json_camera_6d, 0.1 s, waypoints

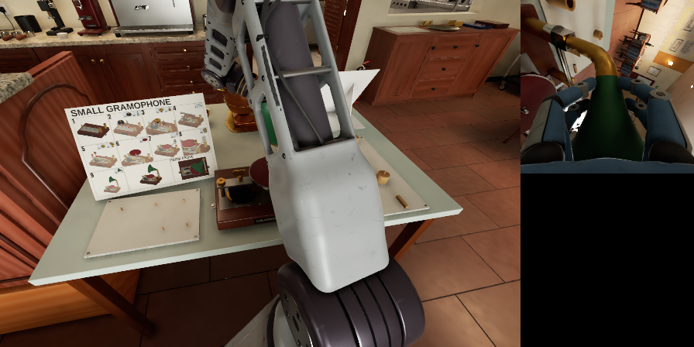R 102 -170 646, 87 48 10, 48 -78 -41, 27, tips 19 -21 146, 18 22 146, -18 32 146, -18 -33 146. Base. Head -41 42. Camera 569, 0 -74 -67
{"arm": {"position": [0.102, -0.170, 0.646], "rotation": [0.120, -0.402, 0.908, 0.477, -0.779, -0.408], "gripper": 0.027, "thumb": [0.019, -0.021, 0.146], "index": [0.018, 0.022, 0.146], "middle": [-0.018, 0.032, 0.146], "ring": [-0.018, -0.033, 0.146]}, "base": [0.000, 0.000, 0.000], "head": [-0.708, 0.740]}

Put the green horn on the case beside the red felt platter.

{"arm": {"position": [0.103, -0.170, 0.646], "rotation": [0.120, -0.400, 0.909, 0.488, -0.774, -0.405], "gripper": 0.013, "thumb": [0.019, -0.018, 0.144], "index": [0.018, 0.015, 0.144], "middle": [-0.018, 0.024, 0.144], "ring": [-0.018, -0.025, 0.145]}, "base": [0.000, 0.001, 0.000], "head": [-0.705, 0.741]}
